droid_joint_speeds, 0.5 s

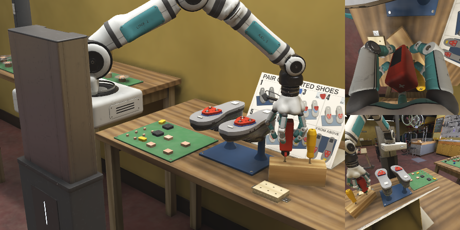R joints 39 52 78 0 49 17, 555 -399 161, 0 0 -100, 56 -83 0, 62, tips 0 -39 146, 37 -12 147, 23 31 146, -23 31 146, -37 -12 146. Torso joints 763. Base. Camera -800 -1197 809, 66 66 -35, 70 -71 -2

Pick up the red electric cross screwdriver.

[0.00, 0.00, 0.00, 0.00, 0.00, 0.00, 0.78, 0.000, 0.027, 0.001, -0.020, 0.005, 0.001, -0.017, -0.022, 0.000, 0.015, -0.022, 0.000, 0.027, 0.010, 0.000, 0.000, 0.000, 0.000, 0.000]
